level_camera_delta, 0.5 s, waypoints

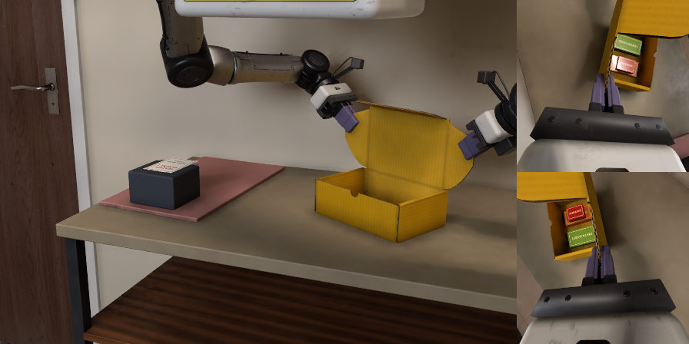R 405 276 1136, -42 66 63, 84 1 55, 2. L 216 276 1376, 53 65 -55, -72 -1 -70, 2. Base. Camera 451, 0 27 96, 100 0 0

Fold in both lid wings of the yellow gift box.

R474501491502559500498 L485501478500441499498 B500500500
